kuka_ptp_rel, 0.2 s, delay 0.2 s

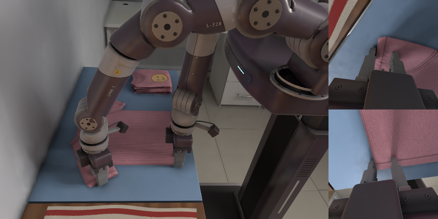R joints -53 61 26 81 -1 12 54, 295 126 794, 0 0 -100, 0 -100 0, 31. L joints 1 72 17 64 1 27 31, 525 193 794, 0 -1 -100, 53 -85 1, 31. Torso joints 802. Base. Camera 410 660 1391, -9 -79 -60, -100 5 7

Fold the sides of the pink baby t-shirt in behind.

R: PTP_REL {A1 0.26, A2 -0.42, A3 0.29, A4 0.48, A5 1.07, A6 -0.53, A7 -1.25}
R: GRIP(23.4)
L: PTP_REL {A1 -0.11, A2 -0.04, A3 0.17, A4 0.14, A5 0.19, A6 -0.57, A7 -0.07}
L: GRIP(23.3)
